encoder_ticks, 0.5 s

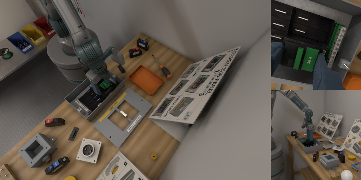R joints 14 12 125 7 45 -21, 428 -81 76, 0 8 -100, -4 100 8, 56. Torso joints 103. Base. Camera 781 -261 713, -30 34 -89, 76 65 -1
2212,2183,3465,2123,2560,1807,56,103,0,0,2048

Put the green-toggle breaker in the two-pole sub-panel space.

2217,2182,3464,2134,2561,1794,71,103,0,0,2048
